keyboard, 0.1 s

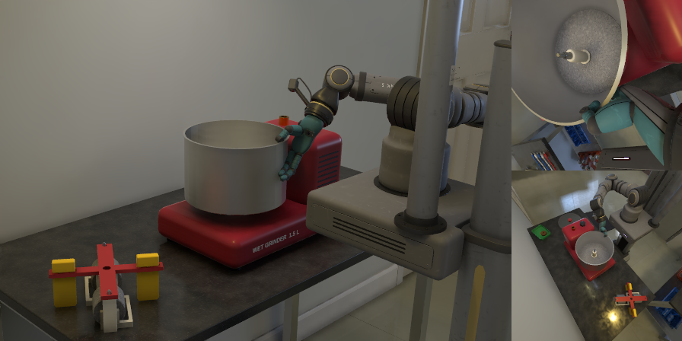R 74 491 1521, -55 16 -82, -6 97 23, 40, tips 32 39 72, 9 87 102, 1 94 104. Base. Camera 731, 1 33 94, 100 -4 0

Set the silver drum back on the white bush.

> d1 f4 q1 l1 x1
